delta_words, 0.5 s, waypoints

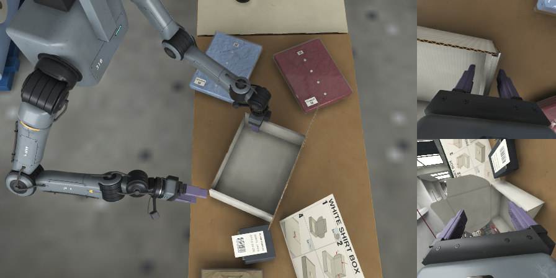R -109 1358 352, 90 42 -10, -42 91 5, 94. L 120 1554 702, 4 100 -2, 42 0 91, 50. Base. Camera 1603, -5 92 38, 100 5 0

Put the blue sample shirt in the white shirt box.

L left 6 up 68 away 11 cw 4 tipright 2 open 3 B500500500
